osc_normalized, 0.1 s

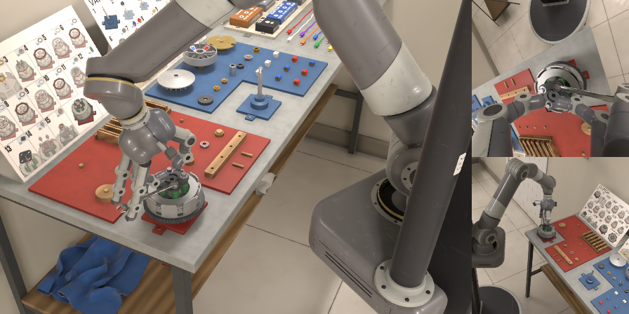R 445 289 124, 2 -38 -93, -3 93 -38, 14, tips 0 -20 158, 30 122 159, 0 18 160, -30 124 157. Base. Camera -365 689 862, 65 -45 -61, -57 -82 1

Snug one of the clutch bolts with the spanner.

[-0.018, 0.003, -0.003, -0.009, 0.008, 0.107, 0.81, 0.000, 0.000, 0.000, 0.000, 0.000, 0.000, 0.000, 0.000, 0.000, 0.000, 0.000, 0.000, 0.000, 0.000, 0.000]
